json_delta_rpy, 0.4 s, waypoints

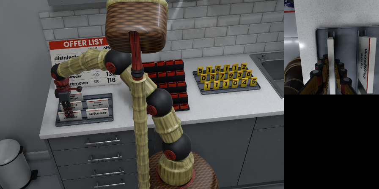R 591 336 56, 0 1 -100, 94 -35 0, 12. Base. Camera -664 486 1142, 70 -33 -63, -45 -89 -3

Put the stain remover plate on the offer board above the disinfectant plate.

{"arm": {"position": {"x": -4.4, "y": -17.1, "z": 70.4}, "rotation": {"roll": 0.1, "pitch": -0.1, "yaw": 0.0}, "grip": 0.00}, "base": {"forward": 0.2, "left": -0.1, "turn_left": 0.0}}
